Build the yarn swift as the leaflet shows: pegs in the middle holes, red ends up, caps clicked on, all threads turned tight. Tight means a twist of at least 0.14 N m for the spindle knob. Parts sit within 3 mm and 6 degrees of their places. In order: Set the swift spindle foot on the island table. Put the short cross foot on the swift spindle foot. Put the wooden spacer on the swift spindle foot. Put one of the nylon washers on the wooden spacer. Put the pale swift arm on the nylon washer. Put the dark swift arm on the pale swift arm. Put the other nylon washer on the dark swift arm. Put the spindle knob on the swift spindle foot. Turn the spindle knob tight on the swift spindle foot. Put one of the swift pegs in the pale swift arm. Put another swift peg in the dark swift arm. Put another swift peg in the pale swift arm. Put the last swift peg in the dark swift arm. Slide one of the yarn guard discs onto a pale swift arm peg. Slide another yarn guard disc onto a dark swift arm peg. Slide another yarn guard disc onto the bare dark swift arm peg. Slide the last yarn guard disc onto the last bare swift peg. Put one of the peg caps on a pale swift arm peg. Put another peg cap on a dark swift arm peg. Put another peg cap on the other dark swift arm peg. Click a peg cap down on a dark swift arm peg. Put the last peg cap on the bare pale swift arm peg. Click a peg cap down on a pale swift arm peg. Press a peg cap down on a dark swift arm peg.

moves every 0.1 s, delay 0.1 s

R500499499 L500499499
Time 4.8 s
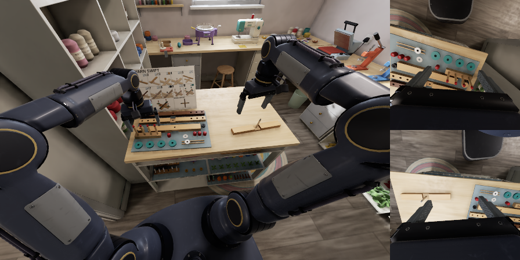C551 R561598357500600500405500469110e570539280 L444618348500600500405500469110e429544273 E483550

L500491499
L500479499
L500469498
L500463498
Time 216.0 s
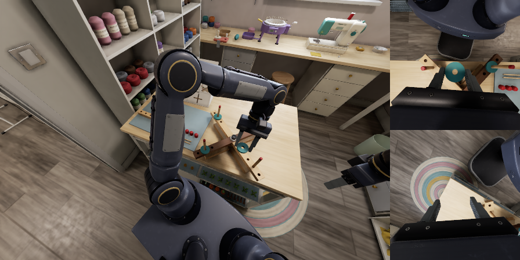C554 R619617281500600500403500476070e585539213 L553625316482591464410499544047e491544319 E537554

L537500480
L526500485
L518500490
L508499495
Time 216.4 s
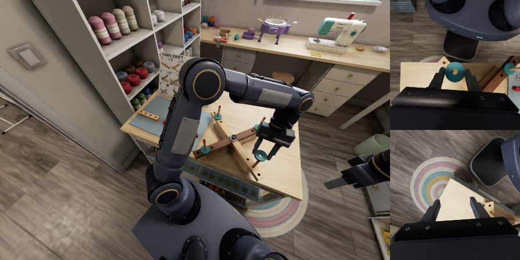C554 R619618281500600500403500476070e585539213 L568625308482591464410499544047e504548318 E537554

hold
hold
hold
hold
hold
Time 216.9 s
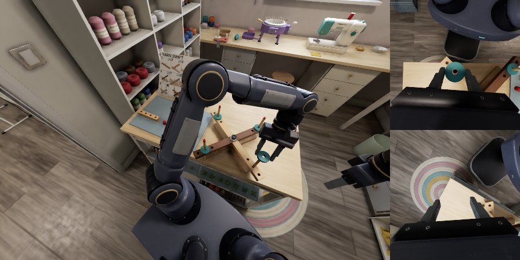C554 R619617281500600500403500476070e585539213 L570625307482591464410500543047e506549318 E537554

L498500500
L497500501
hold
hold
hold
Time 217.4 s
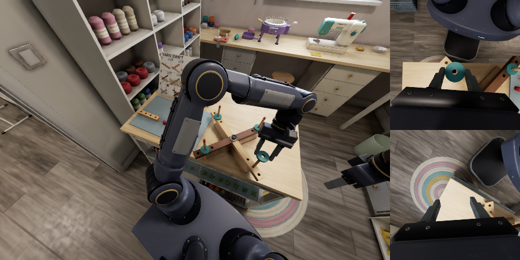C554 R619617281500600500403500476070e585539213 L569625308482591464410500543047e505549318 E537554

L500505499
L500510500
L499511500
L499511500
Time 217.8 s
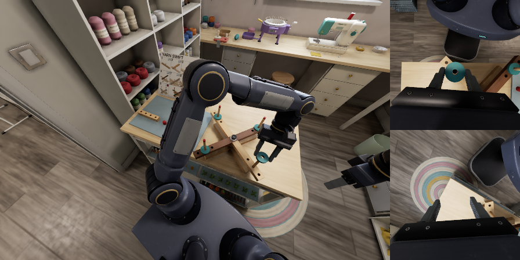C554 R619617281500600500403500476070e585539213 L569627308482591464410500543047e506549318 E537554

L499517500
L498524500
L499529500e508509509
L499530500
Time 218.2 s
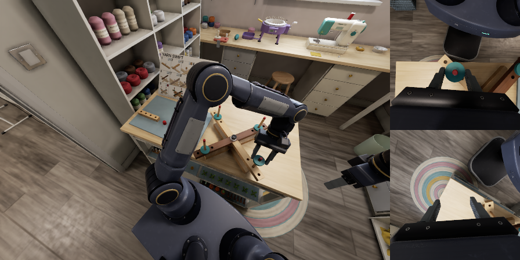C554 R619618281500600500403500476070e585539213 L569637308482591464410499543047e508551320 E537554

L499529499
L499527499
L499520500
L498512500500500500513
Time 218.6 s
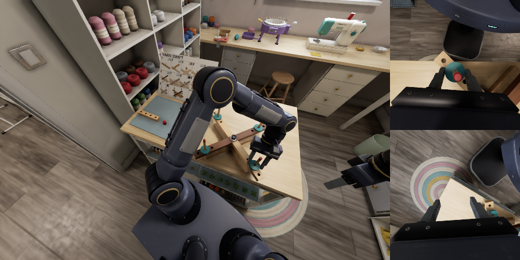C554 R619618281500600500403500476070e585539213 L569650308482591464410499543047e512555323 E537554

L499506500
hold
hold
hold
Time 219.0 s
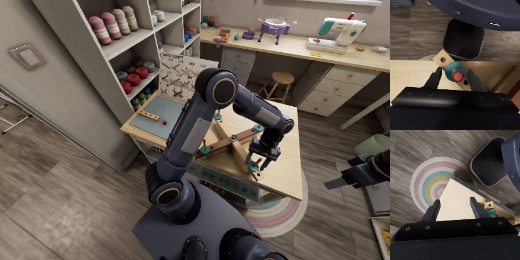C554 R619618281500600500403500476070e585539213 L569652308482591464410499543060e514557324 E537554

hold
L499499499
L499492499
L499479500
L498465501501499499476
L495455502501498499500
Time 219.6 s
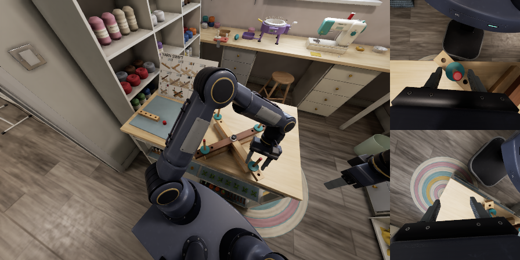C554 R619618281500600500403500476070e585539213 L569648308482591464410500543060e512555323 E537554

L490451506501496499500
L484458512502494499500
L477473518504491499500
L470495524505488499500
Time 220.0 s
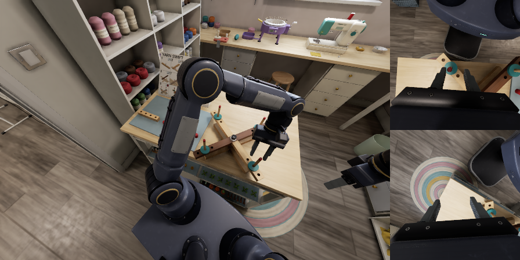C554 R619618281500600500403500476070e585539213 L566629311486593465407500538036e501547319 E537554

L464509528506486499500
L461517530507485500500
L461520531507484501500
L460521531507484501500
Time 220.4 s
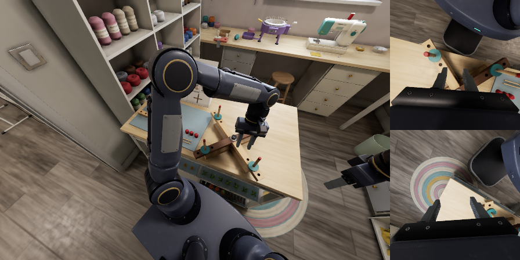C554 R619618281500600500403500476070e586539213 L551631322494596471402499518036e487543317 E537554

L460521531508485501500
L459521532508485501500
L460521531507484501500
L460521532508484501500
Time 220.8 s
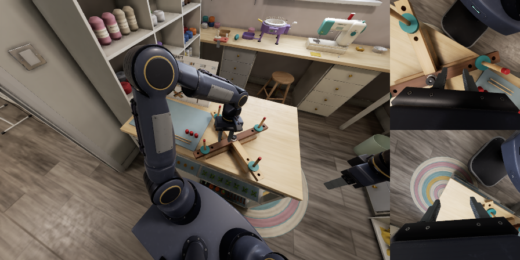C554 R619618281500600500403500476070e586539213 L534640336498598481400497494036e477541315 E537554

L460520531508484501500
L459521532508484501500
L462519529507485500500
L465517527507487500500
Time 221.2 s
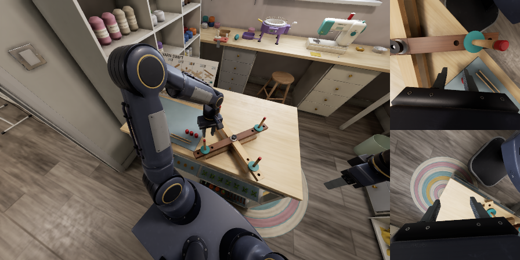C554 R619618281500600500403500476070e586539213 L516650350500600492405497469036e471541315 E537554

L472514522506489501500
L479510516504492501500
L488506509502495500500
L495502503
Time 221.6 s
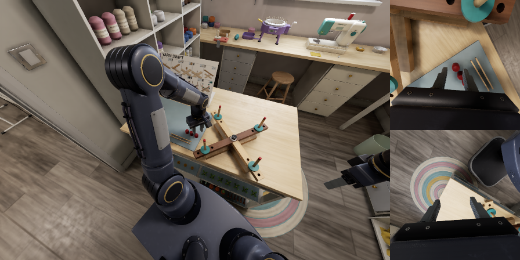C554 R619618281500600500403500476070e586539213 L503656360500600499412500453036e470542317 E537554

hold
hold
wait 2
L501499498
hold
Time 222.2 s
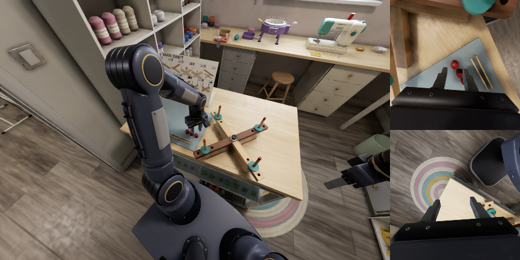C554 R619618281500600500403500476070e586539213 L502657361500600500412500452036e470542317 E537554

hold
hold
L500508500
L500516500500501501500
